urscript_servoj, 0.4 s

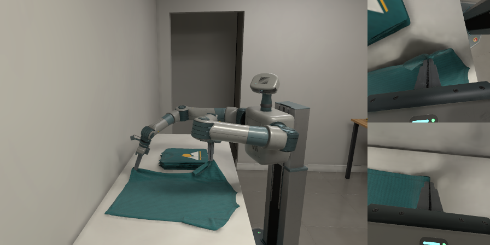R joints 91 33 -103 75 -105 70 -112, 805 -287 70, 33 -12 -94, -36 -93 0, 3. L joints 100 -4 -92 119 97 -83 0, 345 -127 149, 0 0 -100, -85 53 0, 3. Torso joints 661. Base. Camera 859 1348 819, -22 -94 -27, -97 23 -1
servoj([1.5962, 0.5806, -1.7942, 1.3123, -1.8376, 1.2159, -1.9563]) # right
rq_move(250) # right
servoj([1.7433, -0.0730, -1.6103, 2.0688, 1.6910, -1.4449, 0.0044]) # left
rq_move(250) # left
set_torso([0.661])
set_base([0.000, 0.000, 0.0000])

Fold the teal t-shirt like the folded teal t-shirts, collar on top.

servoj([1.6209, 0.5236, -1.7865, 1.2897, -1.8429, 1.2450, -1.9272]) # right
rq_move(251) # right
servoj([1.7886, 0.0368, -1.5417, 2.0940, 1.7696, -1.5009, -0.1810]) # left
rq_move(251) # left
